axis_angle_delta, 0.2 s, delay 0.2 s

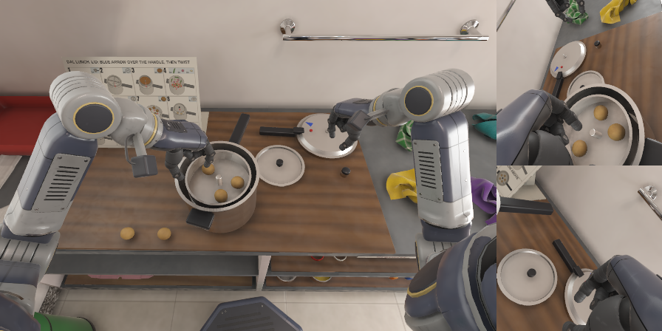R 457 -283 255, 0 0 -100, 97 26 0, 14, tips 15 26 125, 15 67 125, 7 44 74, -10 40 66, -21 39 60. L 409 60 272, -1 5 -100, -43 90 5, 29, tips 15 -16 125, 15 -77 126, 6 -43 74, -10 -40 66, -21 -39 60. Base. Head -8 54. Camera 105 -11 693, 57 -9 -82, -15 -99 0

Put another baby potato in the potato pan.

right position: 0.0 0.0 0.0; gripper: 1.4; thumb: 0.0 0.0 0.0; index: 0.0 -0.1 -0.1; middle: 0.0 0.0 0.0; ring: 0.0 0.0 0.0; little: 0.0 0.0 0.0
left position: -0.4 5.7 1.8; rotation: -0.03 0.00 1.00 16.5; gripper: 2.9; thumb: 0.0 0.0 0.0; index: 0.0 0.0 0.0; middle: 0.0 0.0 -0.1; ring: 0.0 0.0 0.0; little: 0.1 0.0 0.0
base: 0.0 0.0 0.0
head: 0.2 0.0
